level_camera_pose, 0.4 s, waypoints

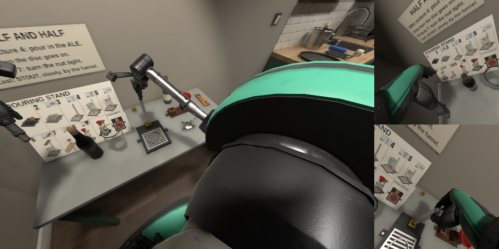R -220 383 515, -4 100 3, -52 -5 85, 2, tips 15 34 124, 16 58 125, 7 45 62, -10 43 56, -22 42 51. L -472 295 231, 0 100 0, 77 0 -64, 96, tips 15 12 123, 21 -106 124, 4 -106 125, -13 -107 122, -28 -104 102. Base. Head -50 47. Camera 626, 3 75 66, 100 -4 0
R445596379496600503448495585002t500500500i500500500m500500500r500500500l500500500 L382574308500600500577500436096t500500500i500500500m500500500r500500500l500500500 B500500500 E500500

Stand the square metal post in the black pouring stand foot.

R445596380496600503448496585000t506535483i507465480 E500499
